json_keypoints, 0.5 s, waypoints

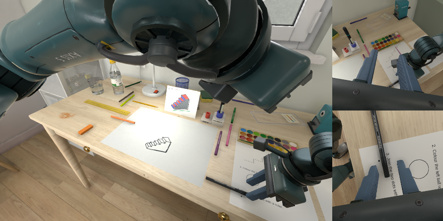R 320 -240 33, 16 32 -94, 90 -43 1, 33. L 325 -148 345, 50 -70 -51, -86 -46 -22, 34. Base. Camera 117 0 440, 82 0 -57, 0 -100 0
{"right": {"points": [301.1, -278.1, 144.9, 296.5, -228.9, 32.4, 344.3, -251.5, 33.0]}, "left": {"points": [264.8, -64.1, 406.5, 301.4, -160.2, 339.0, 348.2, -135.3, 350.7]}, "base": [0.0, 0.0, 0.000]}

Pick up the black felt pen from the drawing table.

{"right": {"points": [296.7, -274.6, 138.9, 292.1, -225.5, 26.4, 339.9, -248.1, 27.0]}, "left": {"points": [265.1, -64.7, 405.9, 302.0, -161.1, 338.8, 348.7, -136.2, 350.7]}, "base": [-0.1, -0.1, 0.000]}
